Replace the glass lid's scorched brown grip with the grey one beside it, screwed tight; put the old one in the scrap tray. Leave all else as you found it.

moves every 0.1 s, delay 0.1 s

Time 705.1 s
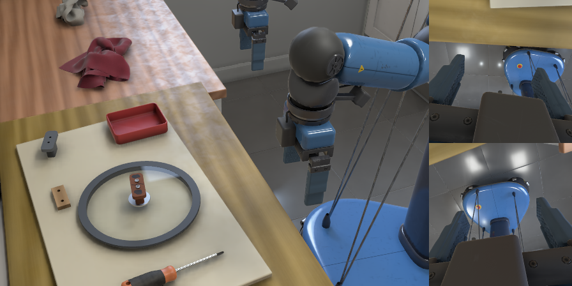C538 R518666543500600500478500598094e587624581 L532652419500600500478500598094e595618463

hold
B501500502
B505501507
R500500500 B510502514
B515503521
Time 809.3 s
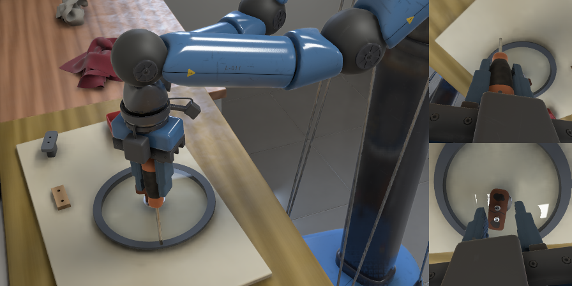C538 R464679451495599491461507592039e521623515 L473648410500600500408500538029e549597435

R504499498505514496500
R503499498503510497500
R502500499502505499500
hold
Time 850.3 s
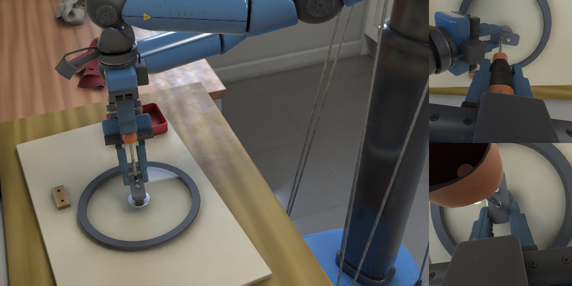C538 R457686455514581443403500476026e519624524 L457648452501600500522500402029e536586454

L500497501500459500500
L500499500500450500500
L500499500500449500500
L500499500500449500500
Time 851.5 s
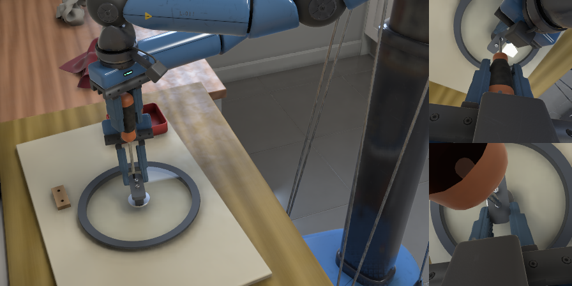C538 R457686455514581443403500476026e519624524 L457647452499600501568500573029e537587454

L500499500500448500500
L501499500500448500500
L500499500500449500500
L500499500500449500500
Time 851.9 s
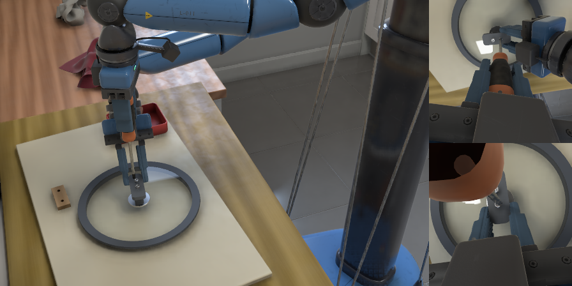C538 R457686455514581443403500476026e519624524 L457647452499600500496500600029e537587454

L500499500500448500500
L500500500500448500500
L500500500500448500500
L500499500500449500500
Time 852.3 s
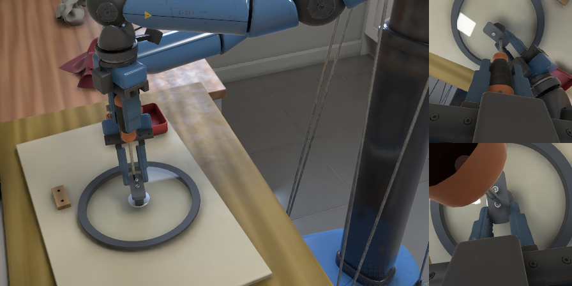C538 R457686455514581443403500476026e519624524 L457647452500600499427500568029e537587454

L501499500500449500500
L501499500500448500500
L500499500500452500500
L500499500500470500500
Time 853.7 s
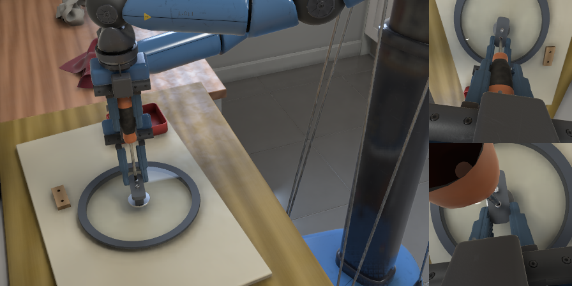C538 R457686455514581443403500476026e519624524 L457648452501600500402501479029e537586454

L500502500499541500500
L500502499500550500500
L500502499500552500500
L500502499500552501500
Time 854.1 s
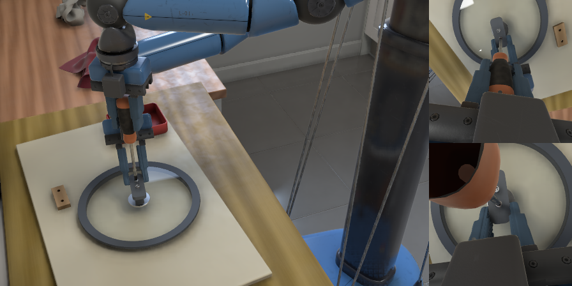C538 R457686455514581443403500476026e519624524 L457648453501600500405501530029e537586454

L500502499499552501500
L499502499499553501500
L499502499499553501500
L499502499500552501500
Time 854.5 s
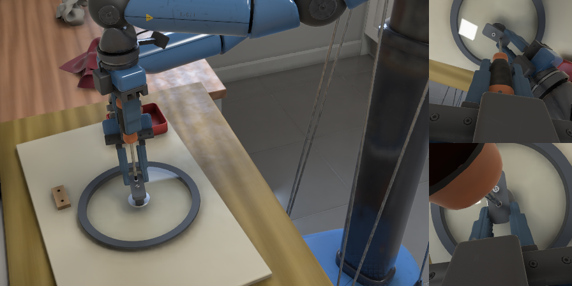C538 R457686455514581443403500476026e519624523 L457648453500600500454500589029e537587454

L499502499500552501500
L499502500500552501500
L499502500499552501500
L499502500500553501500
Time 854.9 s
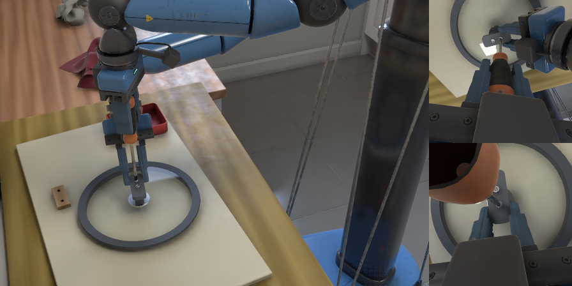C538 R457686455514581443403500476026e519624523 L457648452500600501530499595029e537587454

L499502500500553501500
L499502500500552501500
L499502500500552501500
L499502500500552501500
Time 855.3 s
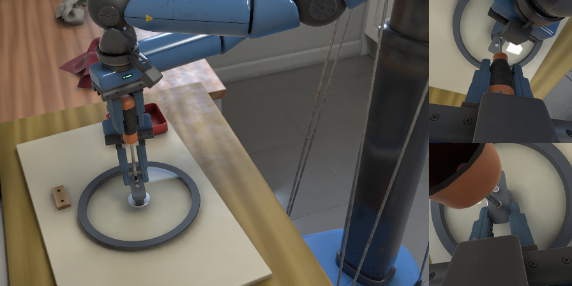C538 R457686455514581443403500476026e519624523 L457648452500600500589500546029e537587454

L499502501500552501500
L499502501500553501500
L499502501501553500500
L499502500501552500500
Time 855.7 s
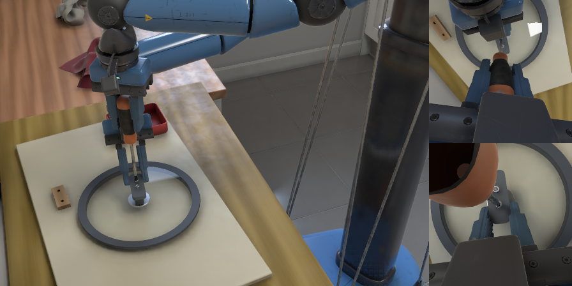C538 R457686455514581443403500476026e519624523 L457649452500600500595500470029e537587454

L500502500501552500500
L500502501501552501500
L500502501501549500500
L500498501500531500500
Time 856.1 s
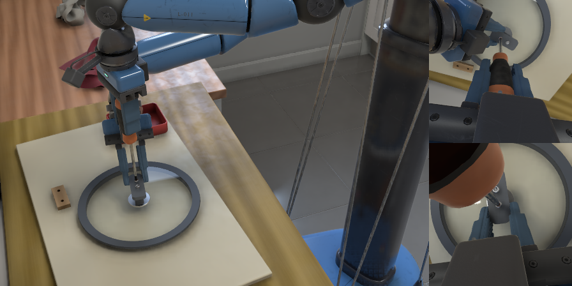C538 R457686455514581443403500476026e519624524 L457649452501600500546500411029e536586454

L501495500500507500500
L500495500501480500500
L500497500501459500500
L500498500500450500500
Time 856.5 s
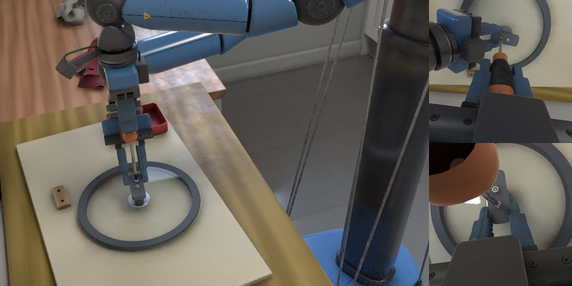C538 R457686455514581443403500476026e519624524 L457647452501600501534500406029e537586454

L500499500499449500500
L500499500499449500500
L500499501500448500500
L500499501500448500500
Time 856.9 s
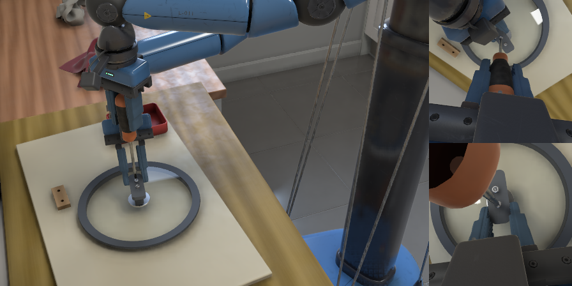C538 R457686455514581443403500476026e519624524 L457647452500600500590500456029e537587454

L500499500500449500500
L500500500500449500500
L500500500500448500500
L500499500500448500500
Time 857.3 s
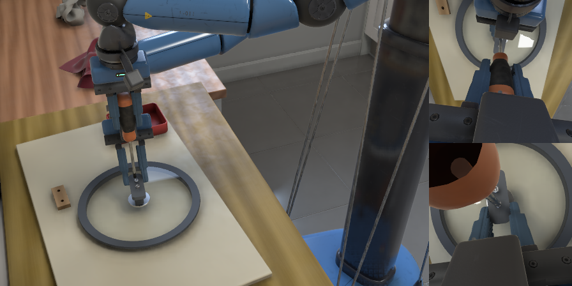C538 R457686455514581443403500476026e519624524 L457647453500600501595500532029e537587454

L500499500500449500500
L501499500500449500500
L501499500500449500500
L500500500500448500500
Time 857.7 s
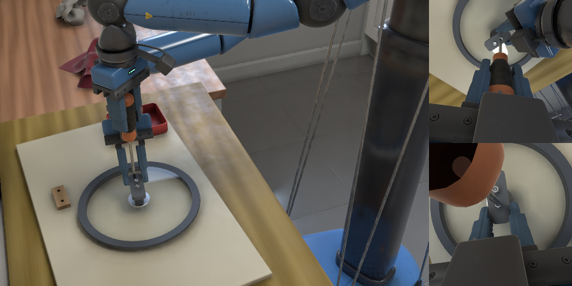C538 R457686455514581443403500476026e519624524 L457647452499600500544500590029e537587454

L500500500500448500500
L500499500500449500500
L500499500500449500500
L500499500500448500500
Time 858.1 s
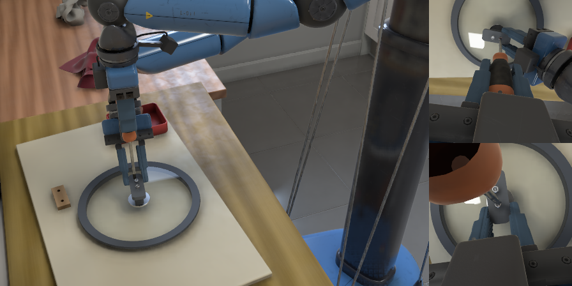C538 R457686455514581443403500476026e519624524 L457647452500600500468500595029e537587454

L501499500500448500500
L501499500500448500500
L500500500500448500500
L500499500500449500500
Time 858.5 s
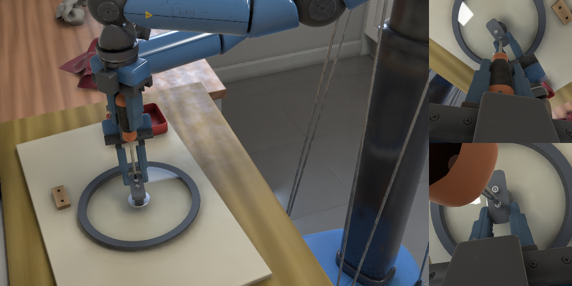C538 R457686455514581443403500476026e519624524 L457647452500600499410500544029e537587454

L500499500500452500500
L500499500500470500500
L500499500500490500500
hold
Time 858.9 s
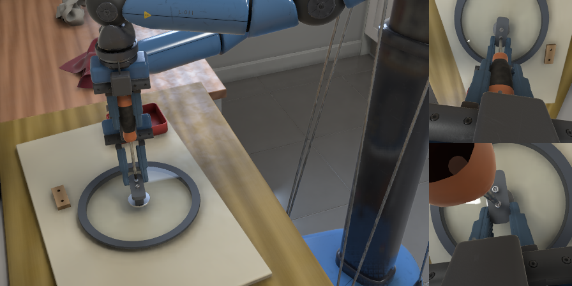C538 R457686455514581443403500476026e519624524 L457647452501600500402501481029e537586454

hold
L501501500500500500500
L501503499
L500504499
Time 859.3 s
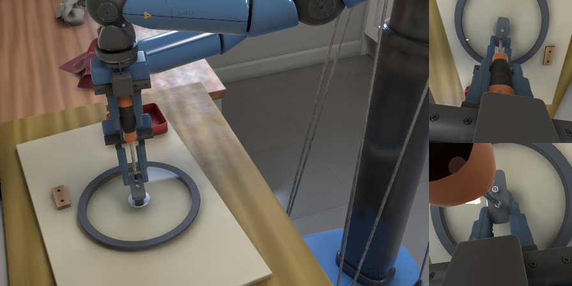C538 R457686455514581443403500476026e519624524 L457648452501600500402501480029e537587454

L500504500500503500500
L500503500499521500500
L501503500499541500500
L500503499500551500500
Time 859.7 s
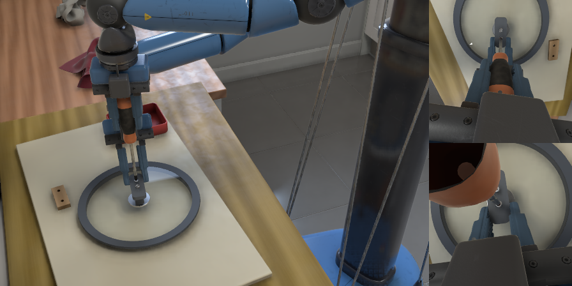C538 R457686455514581443403500476026e519624524 L457648453501600500400501501029e537586454

L500503499500552500500
L500503499500552500500
L500503499500552501500
L500503499500552501500
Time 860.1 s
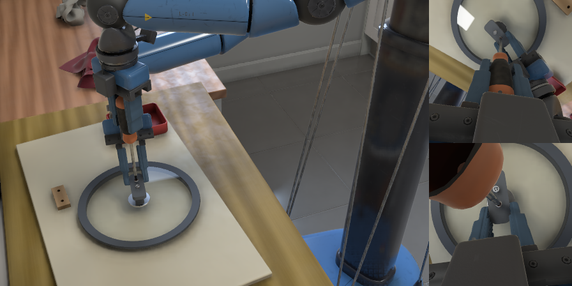C538 R457686455514581443403500476026e519624524 L457648452500600500430500571029e537586454

L500503500499553501500
L499502500499552501500
L499502500500552501500
L499502499500552501500
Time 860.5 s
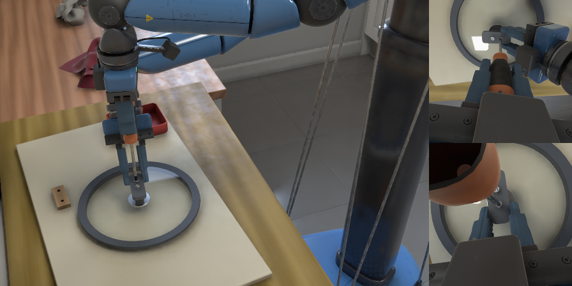C538 R457686455514581443403500476026e519624523 L457649452500600500501500600029e537587454

L499502500500552501500
L499502500500552501500
L499502500500552501500
L499502500500552501500
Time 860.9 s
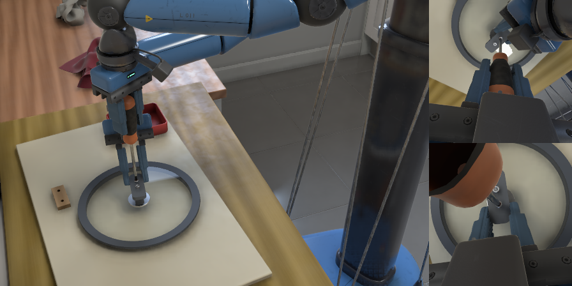C538 R457686455514581443403500476026e519624523 L457649452500600500571499570029e537587454

L499502500500552501500
L499502500500552501500
L500502500500552501500
L500502501501552501500
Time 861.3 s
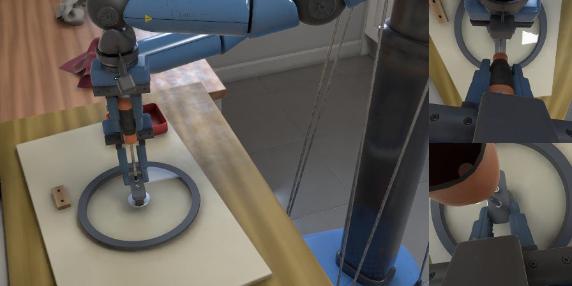C538 R457686455514581443403500476026e519624523 L457649452501600500600499499029e537586453

L500502501501552501500
L500502501500552500500
L500502501500552500500
L500502500501552500500
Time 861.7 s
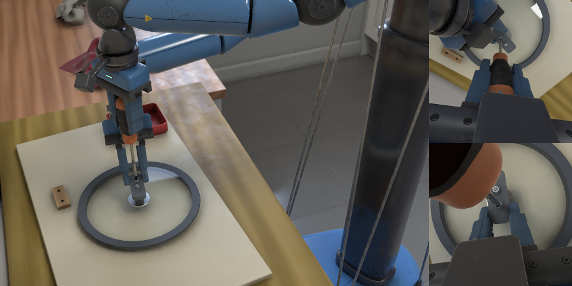C538 R457686455514581443403500476026e519624524 L457649452501600500570500429029e537586454

L500501500501549500500
L500498500500531500500
L501495501500507500500
L500494500500480500500
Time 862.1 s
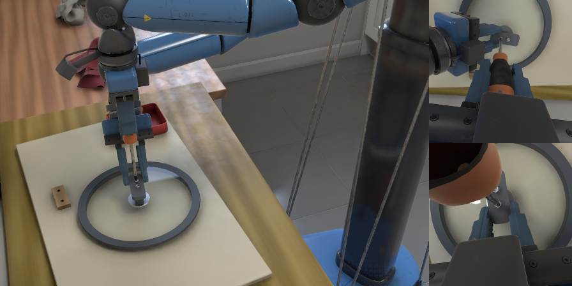C538 R457686455514581443403500476026e519624524 L457648452501600500522500402029e537586454

L500497500500459500500
L500499500500450500500
L500499500500449500500
L500499500500449500500
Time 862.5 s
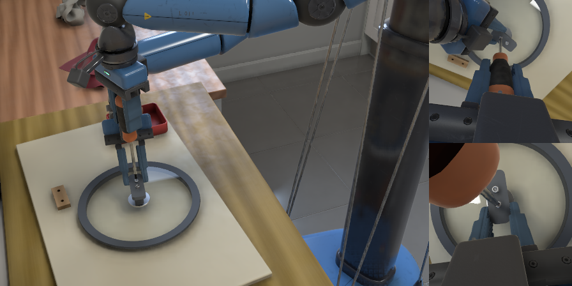C538 R457686455514581443403500476026e519624524 L457647452501600501574500432029e537587454

L500499500500448500500
L500499500500448500500
L500499500500449500500
L500500501500449500500
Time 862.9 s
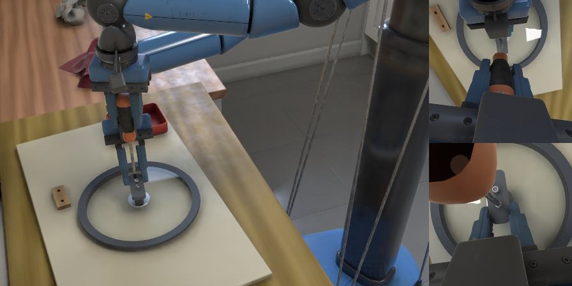C538 R457686455514581443403500476026e519624524 L457647452500600501600500504029e537587453

L500500501500448500500
L500499500500448500500
L501499500500449500500
L501500500500449500500
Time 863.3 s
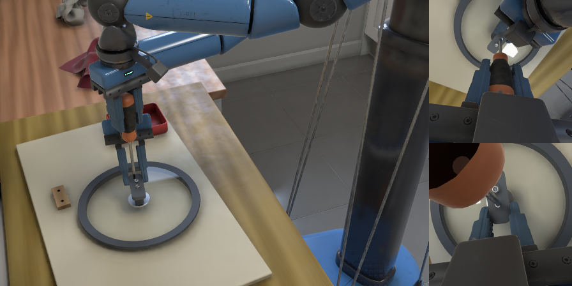C538 R457686455514581443403500476026e519624524 L457647452499600500568500573029e537587454

L500500500500448500500
L500499500500448500500
L500499500500448500500
L500499500500449500500
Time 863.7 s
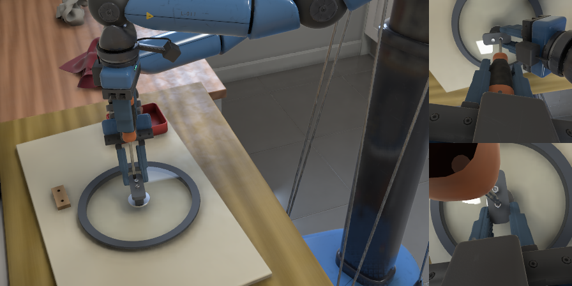C538 R457686455514581443403500476026e519624524 L457647452499600500496500600029e538588454

L500499500500449500500
L501499500500448500500
L501499500500448500500
L500500500500449500500
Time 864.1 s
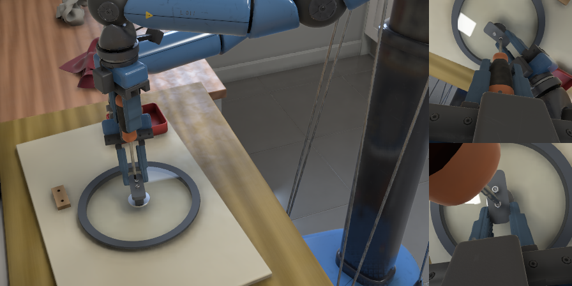C538 R457686455514581443403500476026e519624524 L457647452500600499426500568029e537587454

L500500500500449500500
L500499500500448500500
L500498500500452500500
L500499500500470500500
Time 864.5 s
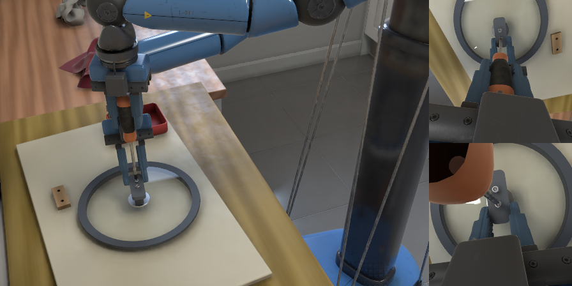C538 R457686455514581443403500476026e519624524 L457647452501600499400501497029e537587454

hold
hold
L501499500500500500500
hold
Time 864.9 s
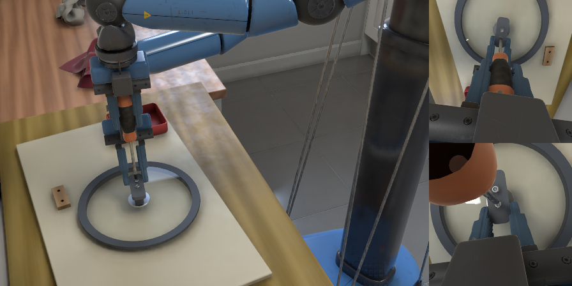C538 R457686455514581443403500476026e519624524 L457647452501600499402501480029e537586454

hold
L499501500
L499503500
L500504500
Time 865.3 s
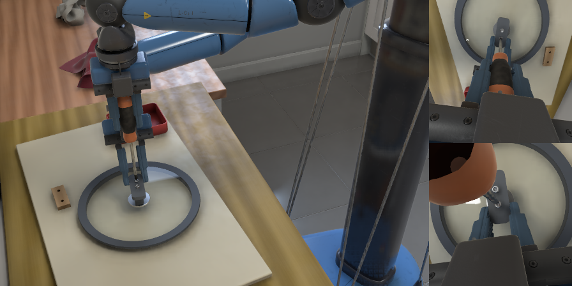C538 R457686455514581443403500476026e519624524 L457648452501600499402501479029e537586454

L501504501500503500500
L501503500499521501500
L500502500500541501500
L500502499500550500500
